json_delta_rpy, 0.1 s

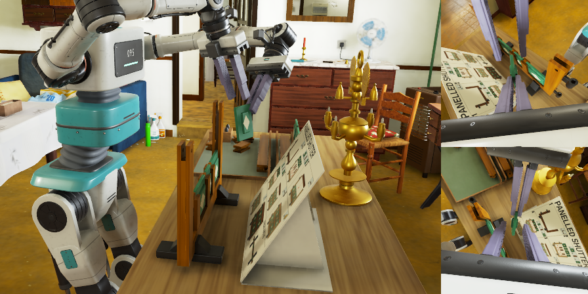R 496 -97 323, 28 23 -93, 87 -48 15, 38. L 527 -57 278, -24 -64 -73, -86 48 -14, 6. Base. Camera 725 -1309 546, -21 93 -29, 97 23 3

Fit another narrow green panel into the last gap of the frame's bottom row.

{"right": {"position": {"x": 1.9, "y": 0.7, "z": -6.0}}, "left": {"grip": 0.00}}
